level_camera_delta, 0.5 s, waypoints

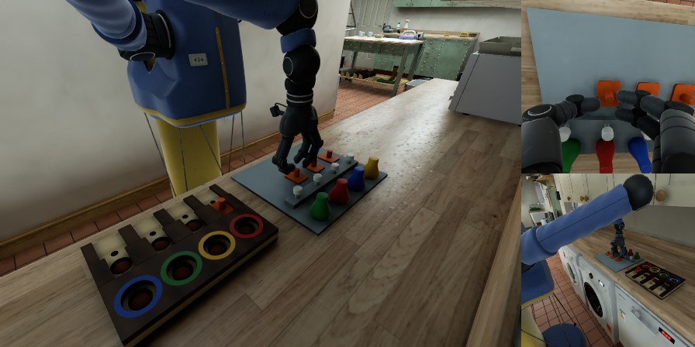R 100 354 584, 5 100 6, 72 -8 69, 22, tips 0 -23 159, 15 21 160, -15 22 160. Camera 1310, 0 54 84, 100 -1 0

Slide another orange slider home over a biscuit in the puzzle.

R500517499500500500489t500506500i500493500m500493500
